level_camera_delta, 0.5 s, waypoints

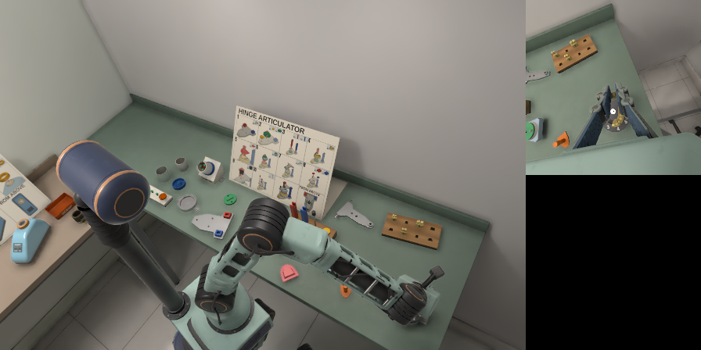R 262 1068 478, 38 80 47, 77 1 -64, 12. Base. Camera 1191, -13 73 67, 98 18 0

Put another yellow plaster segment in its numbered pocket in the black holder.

R495532490499496500495 B500500500
